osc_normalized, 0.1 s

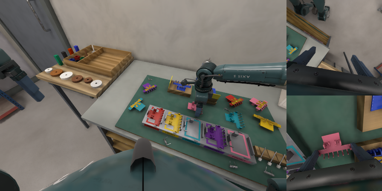R 464 -290 866, -6 -17 -98, 93 -38 1, 99. L 310 342 1105, 0 0 -100, 0 100 0, 110. Base. Head 0 46. Camera 110 0 1313, 70 0 -72, 0 -100 0

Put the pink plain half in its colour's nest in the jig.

[0.000, 0.006, 0.117, 0.000, 0.000, 0.000, -0.66, 0.000, 0.000, 0.000, 0.000, 0.000, 0.000, -1.00, 0.000, 0.000, 0.000, 0.000, 0.000]
